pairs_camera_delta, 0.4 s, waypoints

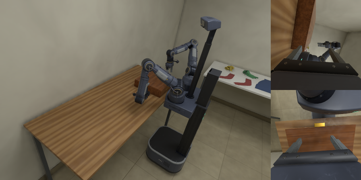R 378 -190 1816, 4 89 46, -55 41 -73, 102. L 125 -13 1591, 40 -44 81, -3 -88 -46, 97. Base. Camera 1006, 11 -83 -55

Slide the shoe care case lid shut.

R: position x=-14 y=-68 z=+2 rotation rx=+3.2 ry=-2.3 rz=+3.7 grip=+5 | L: position x=-18 y=+0 z=-22 rotation rx=-0.1 ry=+0.2 rz=-0.2 grip=+10 | base forward=+0 left=+0 turn_left=+0.0
